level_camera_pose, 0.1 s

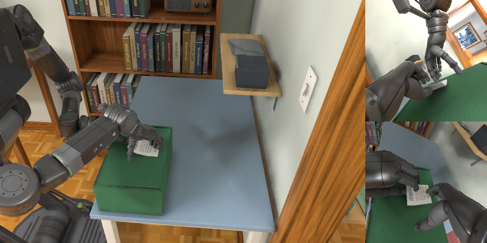R -128 697 718, -11 99 -3, 64 9 77, 90, tips 15 -5 124, 21 99 125, 4 100 126, -13 100 122, -28 99 105. L -168 691 772, 77 63 -8, -63 77 -9, 16, tips 15 -31 125, 21 -63 125, 4 -62 125, -13 -63 121, -27 -65 109. Base. Camera 1623, 1 62 78, 100 -1 0
R468674429489599497564509577090t500500500i500500500m500500500r500500500l500500500 L458673443577563492437577491016t500500500i500500500m500500500r500500500l500500500 B500500500

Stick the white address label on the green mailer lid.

R468676431490599497564509577090 L458674443577564492436576490016
